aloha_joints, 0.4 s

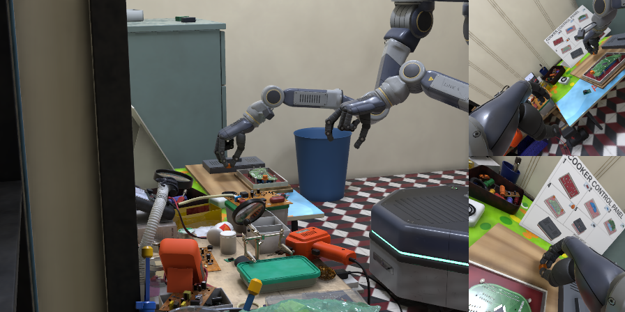R joints -19 37 34 63 -14 -51 -8, 663 -203 386, 12 -1 -99, 99 -8 12, 4, tips 15 37 124, 23 57 125, 6 56 125, -10 42 57, -22 42 51. L joints 79 42 -111 129 4 -64 44, 430 132 508, 30 -7 -95, -93 20 -31, 57, tips 15 -10 124, 23 -83 125, 6 -83 125, -10 -41 66, -21 -39 59. Torso joints 168. Base. Camera 1129 1888 903, -22 -95 -23, -97 23 -2
[1.374, 0.734, -1.943, 2.258, 0.076, -1.117, 0.768, 0.60, 0.015, -0.010, 0.124, 0.023, -0.083, 0.125, 0.006, -0.083, 0.125, -0.010, -0.041, 0.066, -0.021, -0.039, 0.059, -0.338, 0.638, 0.597, 1.102, -0.243, -0.887, -0.144, 0.04, 0.015, 0.037, 0.124, 0.023, 0.057, 0.125, 0.006, 0.056, 0.125, -0.010, 0.042, 0.057, -0.022, 0.042, 0.051, 0.168, 0.000, 0.000, 0.000]

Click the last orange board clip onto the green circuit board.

[1.373, 0.734, -1.942, 2.257, 0.077, -1.117, 0.768, 0.60, 0.015, -0.011, 0.124, 0.023, -0.082, 0.125, 0.006, -0.083, 0.125, -0.010, -0.041, 0.065, -0.021, -0.039, 0.059, -0.594, 0.370, 0.661, 1.446, -0.525, -0.981, 0.409, 0.00, 0.016, 0.057, 0.116, 0.021, 0.045, 0.121, 0.006, 0.047, 0.120, -0.011, 0.042, 0.056, -0.021, 0.041, 0.052, 0.168, 0.000, 0.000, 0.000]
